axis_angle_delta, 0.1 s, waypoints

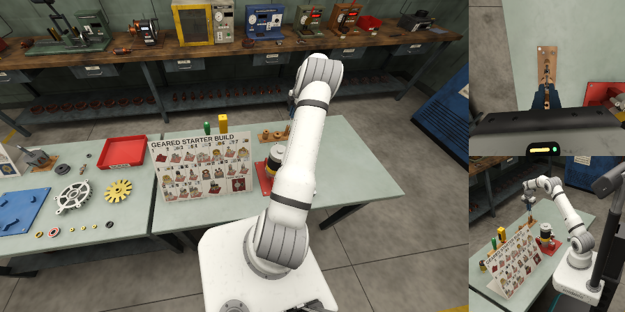R 633 -363 167, 0 0 -100, -100 1 0, 8. Base. Head -15 53. Camera -5 131 782, 58 -16 -80, -26 -97 0

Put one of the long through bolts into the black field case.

position: 0.0 0.0 8.0; rotation: 0.17 -0.12 0.98 0.8; gripper: 0.0
base: 0.0 0.0 0.0
head: 0.1 0.0
